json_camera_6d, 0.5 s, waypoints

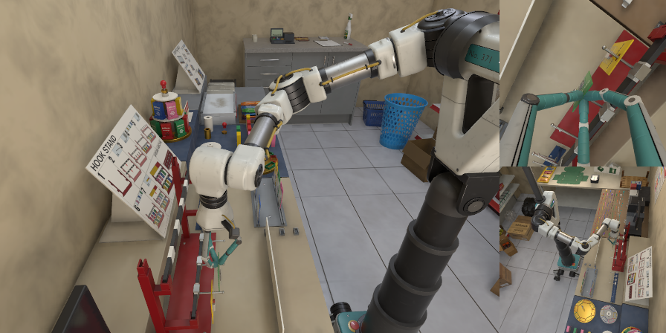R -82 244 748, -1 83 55, -99 5 -9, 0, tips 0 -5 199, 4 5 199, -5 5 200. Base. Camera 760, 0 -83 -55
{"arm": {"position": [-0.082, 0.244, 0.748], "rotation": [0.105, 0.549, -0.830, -0.994, 0.046, -0.095], "gripper": 0.000, "thumb": [0.000, -0.005, 0.199], "index": [0.004, 0.005, 0.199], "middle": [-0.005, 0.005, 0.200]}, "base": [0.000, 0.000, 0.000]}

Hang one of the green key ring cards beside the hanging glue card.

{"arm": {"position": [-0.096, 0.246, 0.749], "rotation": [0.104, 0.548, -0.830, -0.994, 0.043, -0.096], "gripper": 0.003, "thumb": [-0.001, 0.006, 0.195], "index": [-0.008, -0.005, 0.193], "middle": [0.006, -0.003, 0.195]}, "base": [0.000, 0.000, 0.000]}
